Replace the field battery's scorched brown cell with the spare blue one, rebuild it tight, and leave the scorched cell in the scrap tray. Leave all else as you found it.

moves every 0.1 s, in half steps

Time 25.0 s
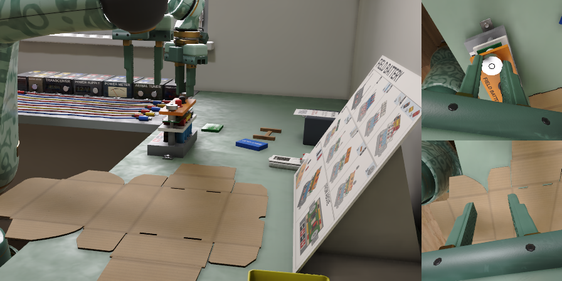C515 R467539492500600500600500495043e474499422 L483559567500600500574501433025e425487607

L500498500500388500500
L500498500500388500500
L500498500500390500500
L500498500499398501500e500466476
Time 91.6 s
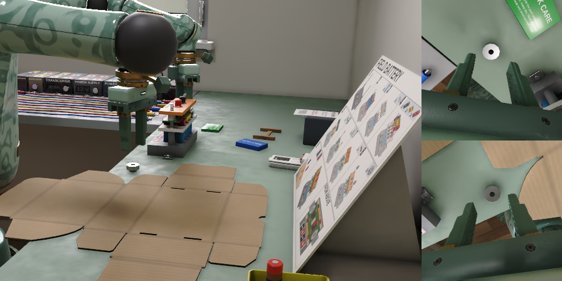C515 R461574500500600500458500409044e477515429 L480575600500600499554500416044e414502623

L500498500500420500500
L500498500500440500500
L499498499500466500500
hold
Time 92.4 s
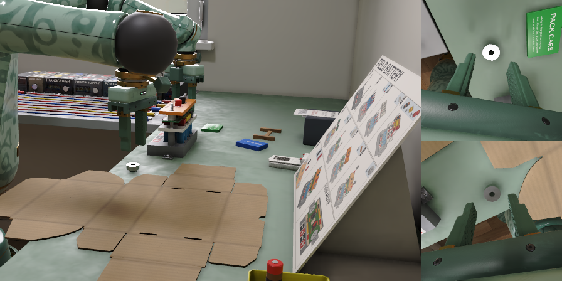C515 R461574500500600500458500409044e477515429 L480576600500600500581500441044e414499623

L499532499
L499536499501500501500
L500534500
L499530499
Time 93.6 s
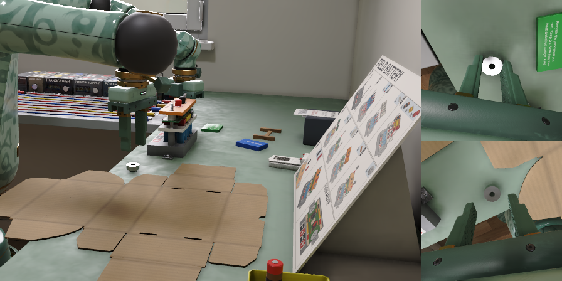C515 R461574500500600500458500409044e477515429 L480586600499600500581501441025e416505622

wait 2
L499496499
L499484499
L499468499
L499442499500498500500
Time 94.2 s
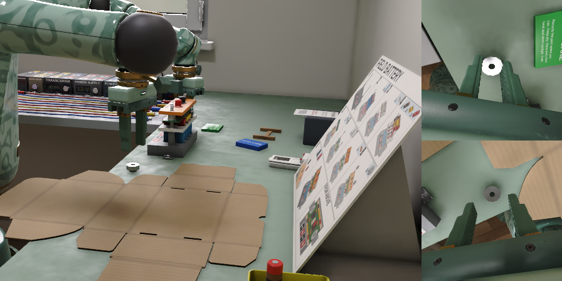C515 R461574500500600500458500409044e477515429 L480583600500600500581500441025e416503622

L498420496500496500500
L499404486500492500500
L501398477499486501500e496438489
L502412464499478501500
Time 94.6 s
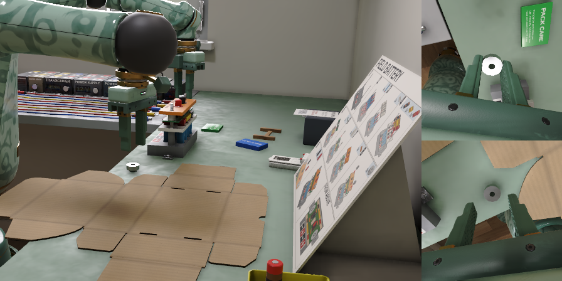C515 R461574500500600500458500409044e477515429 L481564598500600500584500446025e414492622

L503434454499470501500
L504460450501466501500
L505480446500464500500
L505492446500464500500
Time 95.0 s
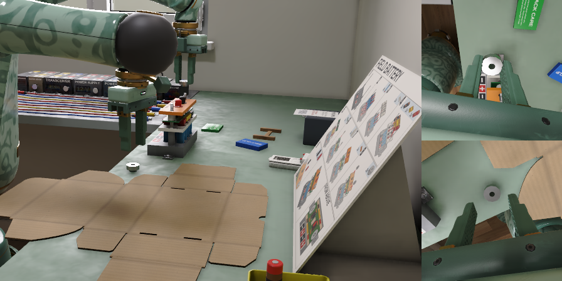C515 R461574500500600500458500409044e477515429 L481554589500600501594501465025e417484616

L504496445499464501500
L504498445500464500500
L505498446500464500500
L504498450500464500500
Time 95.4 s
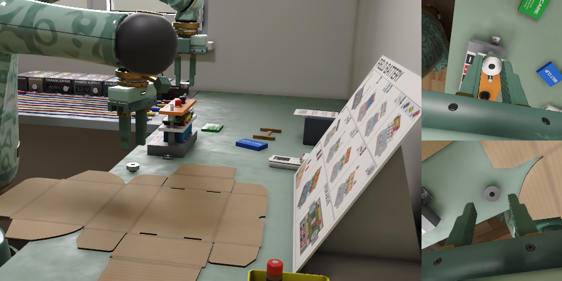C515 R461574500500600500458500409044e477515430 L483554577499600501600501492025e421480609

L503498454500468500500
L502498464499478499500
L501500477499482499500
L501500490500474500500
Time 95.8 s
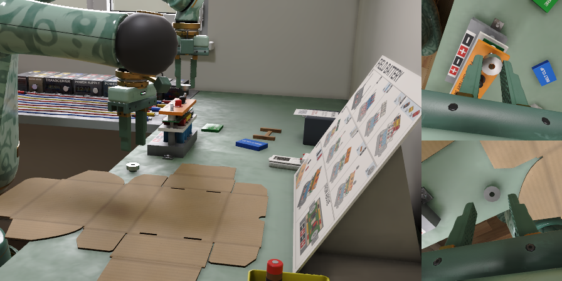C515 R461574500500600500458500409044e477515429 L483554567500600500599500516025e424478604

L500498497499462501500
L499498499500456500500e500480484
L499500499500458500500e498462469
L499498499500474500500
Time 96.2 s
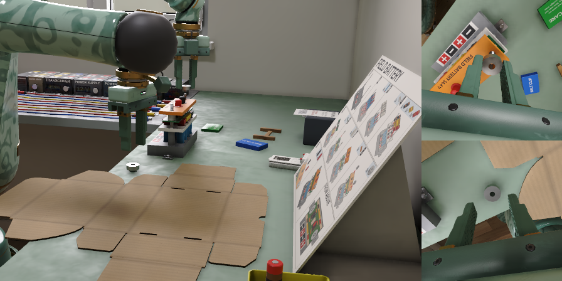C515 R461574500500600500458500409044e477514429 L483554567500600500590500545025e424473599

L500498500500490500500
hold
hold
L497508500
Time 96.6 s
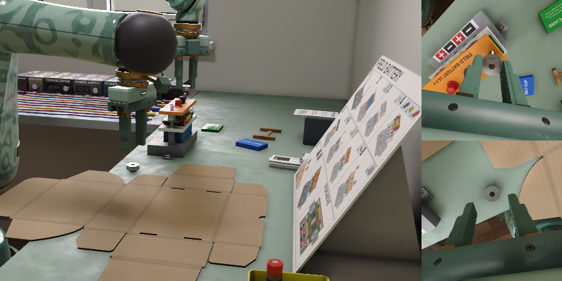C515 R461574500500600500458500409044e477514429 L484554567500600500587500549025e424472598

L497518500
L499522501
L497520500501504499500
L499512499501528499500
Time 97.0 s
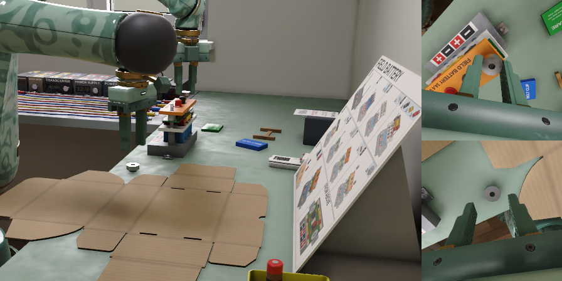C515 R461574500500600500458500409044e477514429 L483558567500600500588500547025e425474599

L499502499500554500500
L497502500500582500500e498522520
L497502500500602500500
L497500500500608500500
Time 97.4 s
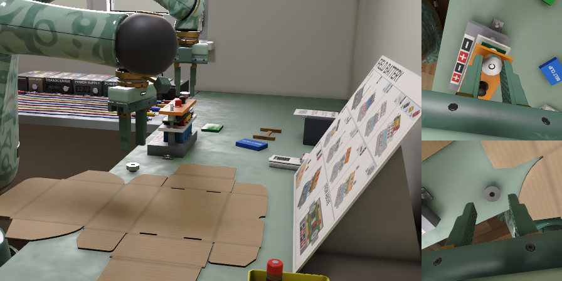C515 R461574500500600500458500409044e477515429 L483559567500600500600500493025e425478602

L499500501501610499500
L499500501500610497500
L500500500500610497500
L500500500501608499500
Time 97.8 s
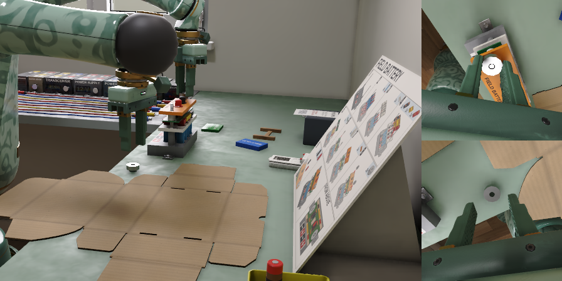C515 R461574500500600500458500409044e477515429 L483559567500600500562501422025e425486607

L500500500500608497500e501528511
L500500500500608497500
L499500501500608497500
L500500500500610500500
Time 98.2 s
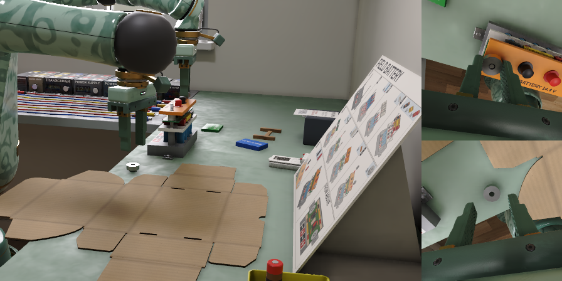C515 R461574500500600500458500409044e477514429 L483559567500600500486500401025e425493610

L500500500501610499500
L500500500500608497500
L500500500500608497500
L499500501500608497500
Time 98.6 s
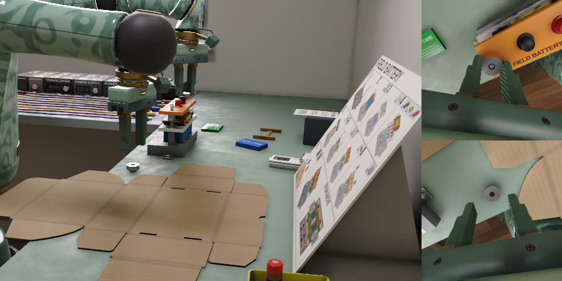C515 R461574500500600500458500409044e477514429 L483559567500600500424500435025e426500611

L499500501501608499500
L500500500501608499500
L500500500500610497500
L499500501500610497500
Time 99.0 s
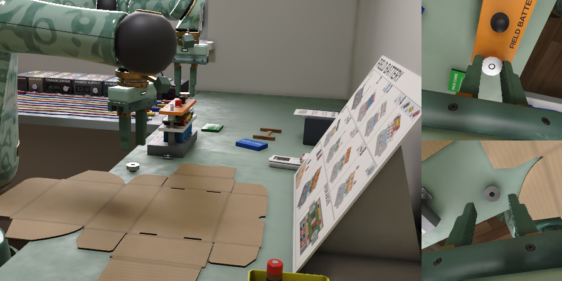C515 R461574500500600500458500409044e477514429 L483559567499600500401499511025e426507611

L499500501500608497500
L499500501500608497500
L499500501500608497500
L499498501500608497500
